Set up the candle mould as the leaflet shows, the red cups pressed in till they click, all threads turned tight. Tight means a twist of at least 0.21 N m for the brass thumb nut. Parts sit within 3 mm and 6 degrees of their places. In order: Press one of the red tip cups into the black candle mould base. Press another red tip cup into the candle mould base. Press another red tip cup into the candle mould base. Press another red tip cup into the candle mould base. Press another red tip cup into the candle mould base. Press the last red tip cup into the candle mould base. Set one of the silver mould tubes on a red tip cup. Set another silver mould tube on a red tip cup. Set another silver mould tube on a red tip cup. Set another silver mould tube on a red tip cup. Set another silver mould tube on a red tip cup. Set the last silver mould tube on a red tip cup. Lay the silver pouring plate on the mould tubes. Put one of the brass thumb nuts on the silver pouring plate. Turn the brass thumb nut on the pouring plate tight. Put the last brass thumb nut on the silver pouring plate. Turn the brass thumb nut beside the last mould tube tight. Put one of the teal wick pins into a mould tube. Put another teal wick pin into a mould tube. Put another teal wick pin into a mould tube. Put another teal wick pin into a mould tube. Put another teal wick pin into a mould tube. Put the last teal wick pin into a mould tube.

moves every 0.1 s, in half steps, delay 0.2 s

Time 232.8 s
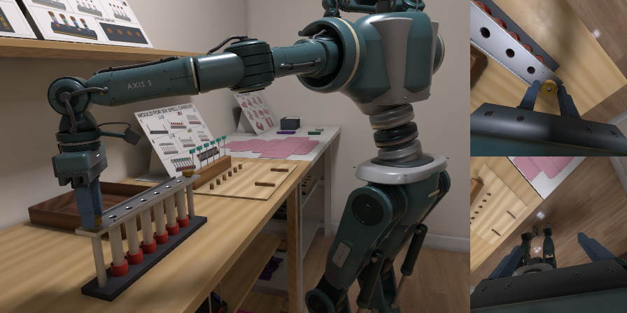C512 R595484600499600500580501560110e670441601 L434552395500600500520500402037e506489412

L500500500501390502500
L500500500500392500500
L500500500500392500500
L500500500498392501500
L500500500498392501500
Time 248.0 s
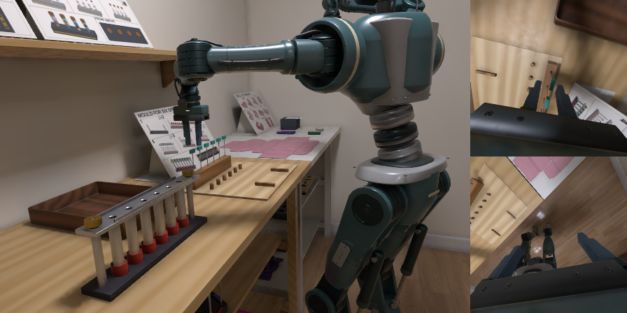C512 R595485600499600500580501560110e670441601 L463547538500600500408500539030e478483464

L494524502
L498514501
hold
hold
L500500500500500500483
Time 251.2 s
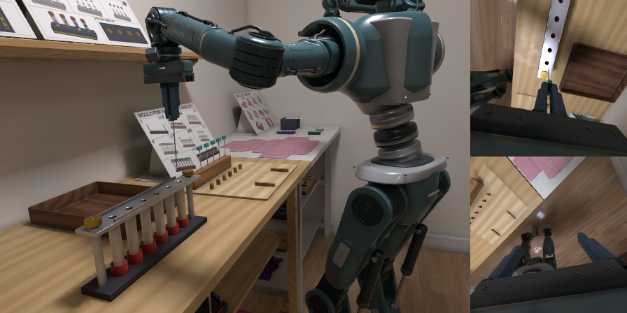C512 R595485600499600500580501560110e670441601 L462516460500600501409500541007e511486409

L500510500e503496497
L500504500500500500500e500498500
hold
hold
L502520499502500499500
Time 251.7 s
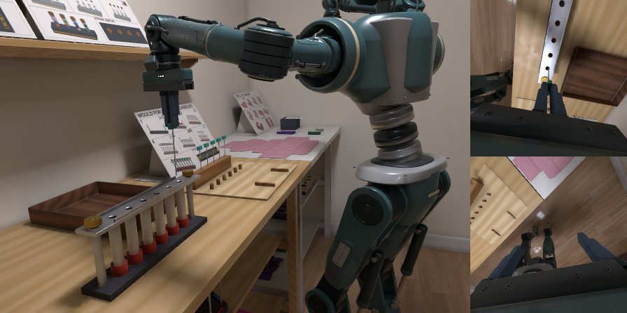C512 R595484600499600500580501560110e670441601 L461520458500600500409500541007e514484407

L506544498504498499500
L504564499504498499500
L502576499
L500580500
L500576500e501504498
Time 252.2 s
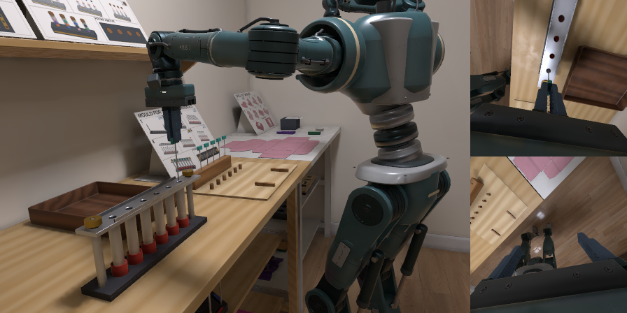C512 R595485600499600500580501560110e670441601 L462531457501600503408500540007e516484405

L500562500e499504498
L500546500e498502499
L502534499e498500499
L502528499e498500499
L500524500e494500502
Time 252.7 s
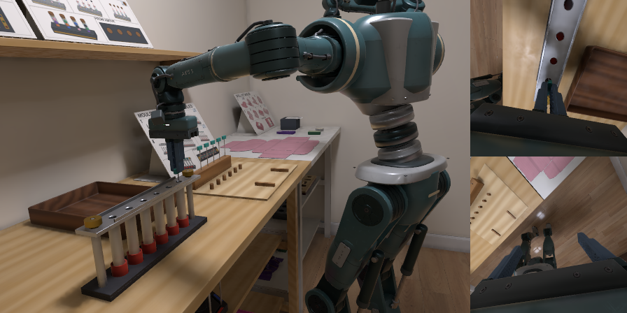C512 R595484600499600500580501560110e670441601 L462549457501600502408500540007e517484405

L500522500e496500501
L500514500e498500499
Le500502500
hold
hold
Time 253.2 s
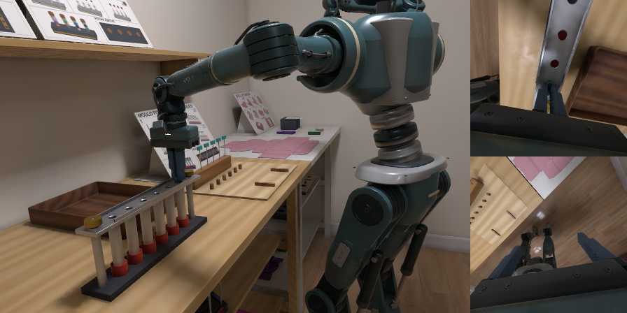C512 R595484600499600500580501560110e670441601 L462553457500600503408499540007e516484405

L498502501
hold
hold
hold
L500500500
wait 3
L500500500500500500510
L500500500500500500507
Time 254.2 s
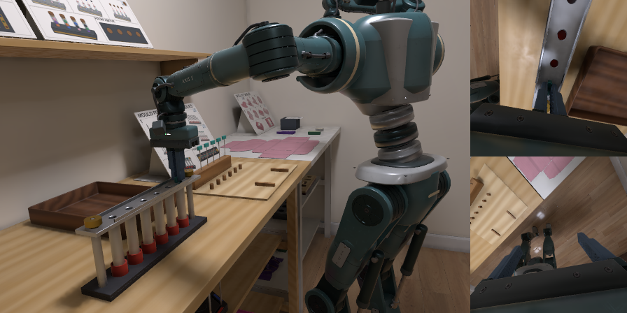C512 R595485600499600500580501560110e670442601 L462553457501600502408500540007e516484405

L500500500500500500512
L500486506
L501466516
L503462543
L504478576
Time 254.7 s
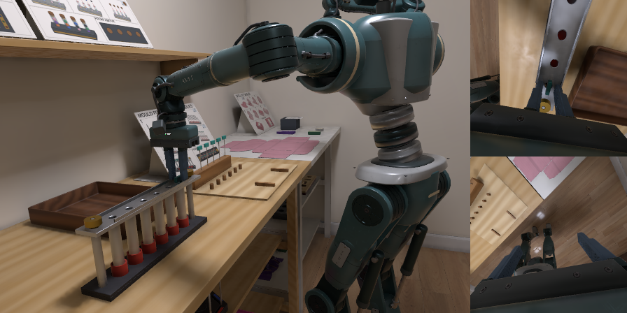C512 R595485600499600500580501560110e670442601 L462552458501600502408500540024e516484405

L504490595
L506494601
L506494601498498501500
L506494601
L505494599
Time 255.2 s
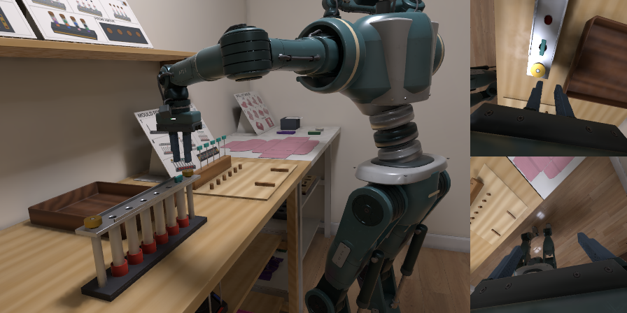C512 R595485600499600500580501560110e670442601 L463546478501600502409500540024e504484414

L505494599500500500503
L505494599
L505494599
L505494599e461498583
L505494599500498500500e464494588
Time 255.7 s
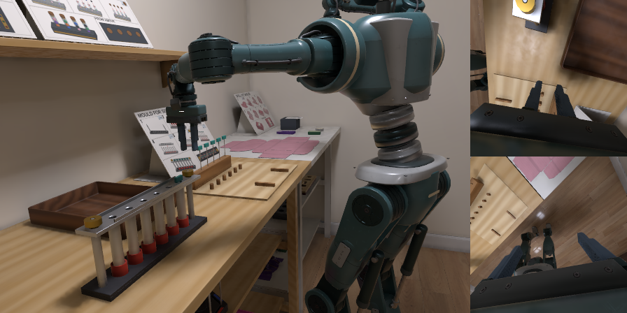C512 R595484600499600500580501560110e670442601 L464544506501600501408500540027e488485434

L505494599e470496593
L506494601e479498594
L506494594501500502500e486498590
L505494586e492498584
L503504570e498502568
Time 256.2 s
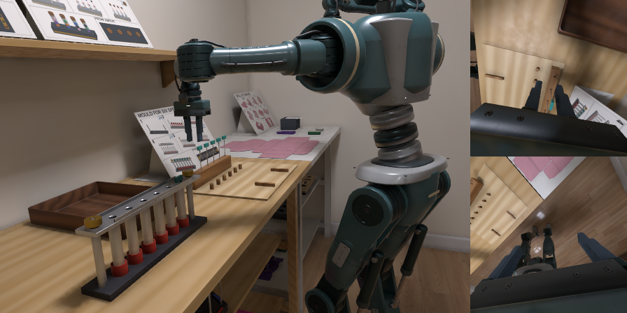C512 R595485600499600500580501560110e670442601 L466543534501600500408501539027e479484460

L502518547500498500500e500506548
L501526525
L500522508
L500514500
hold
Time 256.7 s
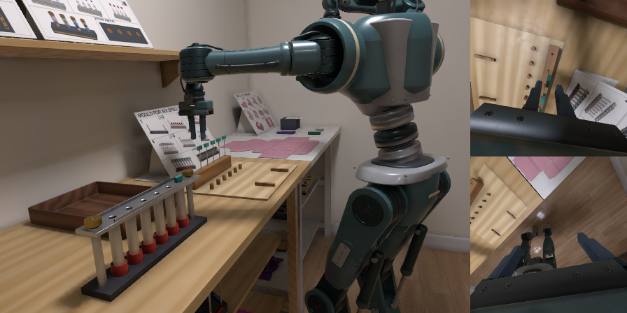C512 R595485600499600500580501560110e670442601 L467545551500600499407501538027e478485476

hold
L500502500
L500514500500502500500
L502524499501502502490
L502528499501502502500
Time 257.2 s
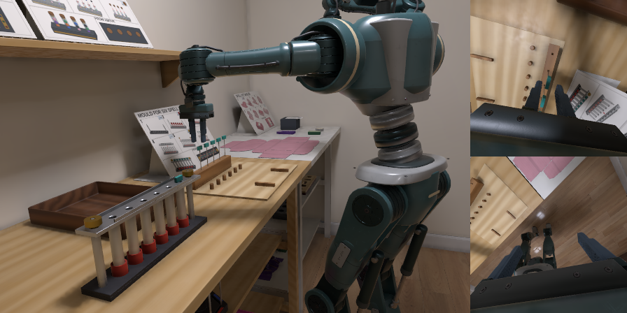C512 R595484600499600500580501560110e670442601 L467547551500600500407500538027e478486476

L502522499
L500514500
hold
hold
L500498500500500500483
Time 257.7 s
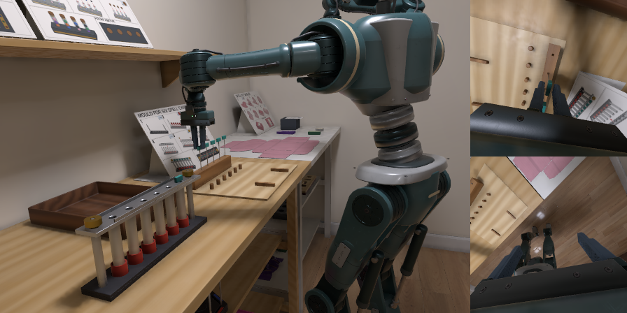C512 R595485600499600500580501560110e670442601 L467553550499600500408500539017e478488476

hold
hold
hold
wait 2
L500470500
L500438500
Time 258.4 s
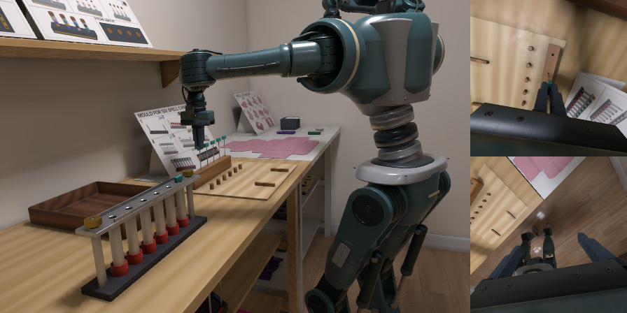C512 R595485600499600500580501560110e670442601 L467553550499600500408500539007e478488476

L500416492
L499414477e499466477
L494436445
L491464415
L489478401
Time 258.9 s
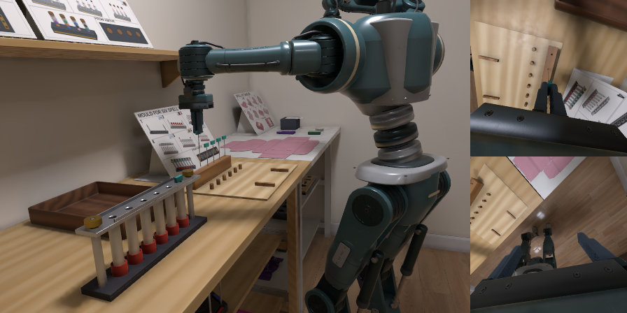C512 R595484600499600500580501560110e670441601 L467537548499600500408499539007e478483473

L490478400
L490478400
L491478402
L491478402
L489478401
